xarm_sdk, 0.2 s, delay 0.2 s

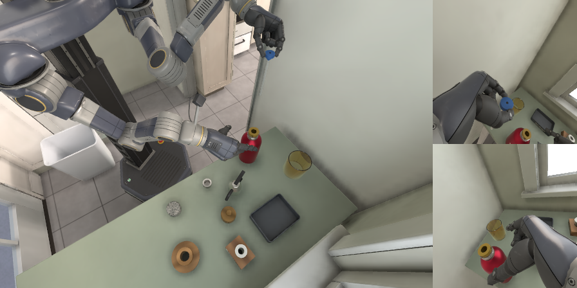R 613 1 200, 27 77 -59, 94 -33 0, 70, tips 15 -12 123, 16 102 125, 6 44 75, -10 40 66, -22 39 60. L 593 208 373, 43 -68 -60, -84 -54 0, 13, tips 15 -27 124, 15 -65 125, 6 -45 63, -10 -43 56, -22 -42 51. Camera 717 -346 736, -26 46 -85, 88 48 -1
right.set_servo_cartesian([613.4, 0.8, 200.2, -179.7, -54.2, 70.3])
right.set_gripper_position(621)
right.move_thumb(14.9, -12.2, 123.0)
right.move_index(15.7, 102.0, 124.9)
right.move_middle(6.0, 43.7, 74.5)
right.move_ring(-10.3, 39.8, 66.0)
right.move_little(-21.7, 38.5, 60.0)
left.set_servo_cartesian([593.0, 208.0, 373.5, 179.9, -53.3, -57.5])
left.set_gripper_position(116)
left.move_thumb(14.5, -26.9, 124.0)
left.move_index(14.9, -65.3, 125.1)
left.move_middle(6.4, -44.7, 63.1)
left.move_ring(-10.4, -42.9, 55.7)
left.move_little(-22.1, -42.2, 50.6)

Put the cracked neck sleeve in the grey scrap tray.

right.set_servo_cartesian([620.8, 26.2, 186.3, -179.7, -54.2, 70.3])
right.set_gripper_position(432)
right.move_thumb(15.0, 4.3, 124.2)
right.move_index(14.7, 90.0, 124.9)
right.move_middle(5.8, 43.2, 73.8)
right.move_ring(-10.4, 39.9, 65.9)
right.move_little(-20.7, 38.3, 60.7)
left.set_servo_cartesian([593.0, 208.1, 373.5, 180.0, -53.2, -57.5])
left.set_gripper_position(2)
left.move_thumb(16.9, -47.4, 117.2)
left.move_index(18.0, -45.0, 118.0)
left.move_middle(6.4, -44.8, 63.0)
left.move_ring(-10.6, -43.2, 55.6)
left.move_little(-21.7, -42.2, 50.5)
